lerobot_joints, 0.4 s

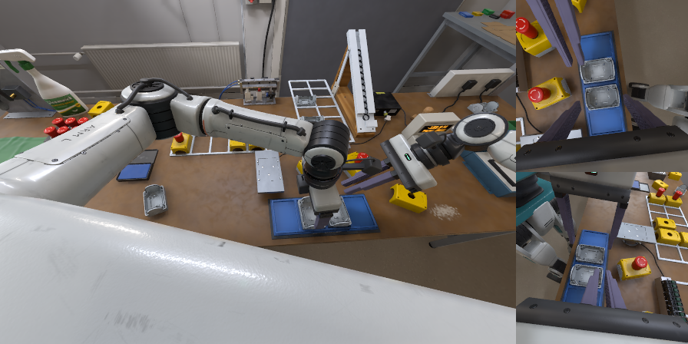R joints 70 60 -82 97 117 -71 -79, 419 -188 109, -16 59 -79, 96 27 1, 14. L joints 77 5 -91 102 73 -80 23, 350 -99 90, 5 -19 -98, -96 -28 0, 102. Torso joints 372. Base. Head 13 57. Camera 138 15 547, 53 12 -84, 22 -98 0
{"right_j1.pos": 70.3, "right_j2.pos": 60.3, "right_j3.pos": -82.5, "right_j4.pos": 96.6, "right_j5.pos": 116.6, "right_j6.pos": -70.6, "right_j7.pos": -79.0, "right_grip.pos": 11, "left_j1.pos": 77.0, "left_j2.pos": 5.3, "left_j3.pos": -91.1, "left_j4.pos": 102.0, "left_j5.pos": 72.6, "left_j6.pos": -79.9, "left_j7.pos": 23.4, "left_grip.pos": 79, "t1.pos": 371.9, "forward.pos": 0.0, "left.pos": 0.0, "turn_left.pos": 0.0, "pan.pos": 12.5, "tilt.pos": 57.3}

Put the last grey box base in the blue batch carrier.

{"right_j1.pos": 70.2, "right_j2.pos": 60.2, "right_j3.pos": -82.5, "right_j4.pos": 96.4, "right_j5.pos": 116.6, "right_j6.pos": -70.6, "right_j7.pos": -79.0, "right_grip.pos": 11, "left_j1.pos": 76.9, "left_j2.pos": 5.4, "left_j3.pos": -91.1, "left_j4.pos": 101.9, "left_j5.pos": 72.7, "left_j6.pos": -79.9, "left_j7.pos": 23.3, "left_grip.pos": 79, "t1.pos": 371.9, "forward.pos": 0.0, "left.pos": 0.0, "turn_left.pos": 2.1, "pan.pos": 12.5, "tilt.pos": 57.3}
